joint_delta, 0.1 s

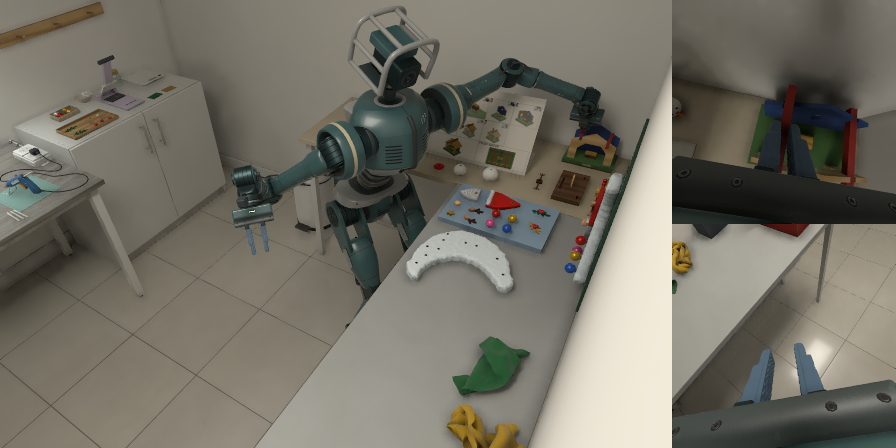R joints -46 29 97 129 -99 94 -8, 166 -572 228, 63 -22 -74, -34 -94 0, 25. L joints 22 100 -46 63 -107 69 90, 226 830 144, -23 53 -82, 92 39 0, 9. Torso joints 359. Base. Camera 1164 -909 1148, -66 39 -64, 55 83 -6

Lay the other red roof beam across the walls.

L496494492497502491507491 B500500500
